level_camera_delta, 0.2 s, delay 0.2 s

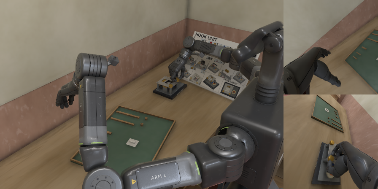R 194 779 1320, -1 100 0, -78 -1 -63, 7, tips 17 31 107, 18 63 107, 6 43 67, -10 40 60, -21 40 55. L -208 519 706, 0 100 0, 78 0 -63, 96, tips 15 12 123, 21 -106 124, 4 -106 125, -13 -107 122, -28 -104 102. Base. Camera 845, -1 55 84, 100 1 0

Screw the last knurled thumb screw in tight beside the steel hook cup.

R500500500500523500493t501509496i501493497m500501497r500500498l500500497 L500500500 B500500500
